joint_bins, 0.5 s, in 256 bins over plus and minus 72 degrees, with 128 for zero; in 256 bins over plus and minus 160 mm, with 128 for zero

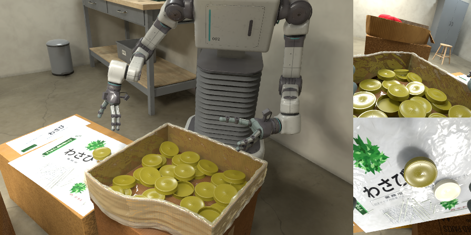R joints -8 37 11 126 23 -81 -38, 469 -506 512, 24 -19 -95, 61 79 0, 126, tips 0 -75 146, 12 73 147, -12 73 147. L joints 17 7 -7 112 86 -54 26, 626 40 619, 47 -88 0, -87 -46 17, 126, tips 0 75 146, 12 -73 147, -12 -73 147. Torso joints 51. Camera 1503 24 1122, -87 -18 -46, -21 98 1

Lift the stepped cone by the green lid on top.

134 127 119 110 125 141 127 179 128 150 130 128 109 130 128 109 130 128 128 128 128 128 128 128 188 128 115 128 128 145 128 128 145 128 128
